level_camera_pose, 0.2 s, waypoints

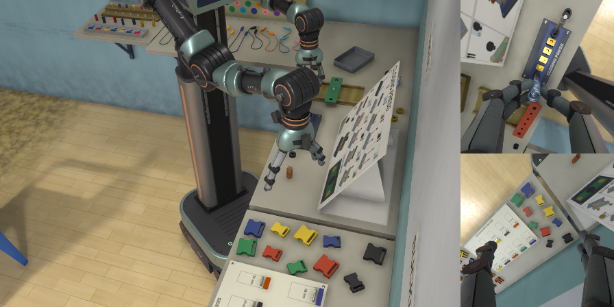R 91 780 771, 0 100 0, 84 0 55, 126, tips 0 -75 146, 12 74 147, -12 74 147. L 202 944 1343, 2 100 -9, -100 2 -2, 10, tips 0 12 145, 12 -14 146, -12 -16 147. Base. Camera 1102, -5 68 73, 100 8 0
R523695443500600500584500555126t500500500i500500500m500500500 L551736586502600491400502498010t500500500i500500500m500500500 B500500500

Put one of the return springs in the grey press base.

L550739586503599489400503498000t500492497i500505498m500509497
